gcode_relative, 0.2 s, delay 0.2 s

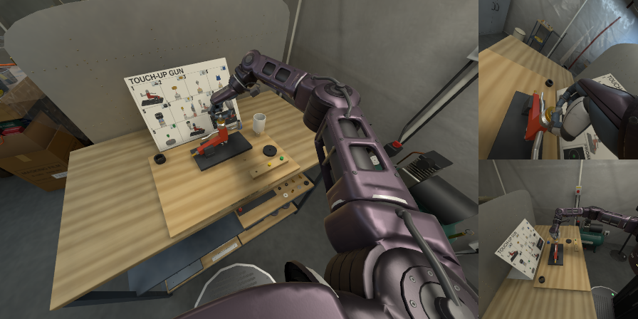R 599 -107 1030, -4 15 -99, 16 98 14, 5, tips 15 26 90, 15 49 92, 5 38 53, -9 36 47, -18 35 43. Base. Camera 125 -26 1378, 61 -20 -77, -31 -95 0

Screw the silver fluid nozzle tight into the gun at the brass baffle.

G91 G1 X0.0 Y0.0 Z0.0 A0.0 B0.0 C0.0 S0.0
